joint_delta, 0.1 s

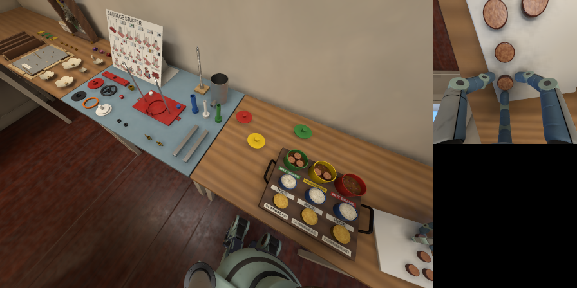R joints 48 34 91 10 48 -114, 344 -401 25, -1 0 -100, 50 86 0, 40, tips 0 -28 146, 24 14 147, -24 14 146. Torso joints 203. Base. Camera 33 242 613, 42 24 -88, 50 -87 0

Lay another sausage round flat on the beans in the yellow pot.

R500500500500499500492t500509500i496497500m504498500 B500500500
